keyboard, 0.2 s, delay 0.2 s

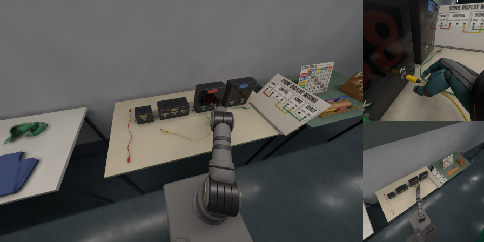R 294 708 728, -21 71 67, 95 0 30, 14, tips 13 21 105, 13 58 105, 6 37 63. Base. Head -14 49. Camera 758, 0 76 65, 100 0 0

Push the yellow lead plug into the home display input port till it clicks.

> a1 f1 w6 x1
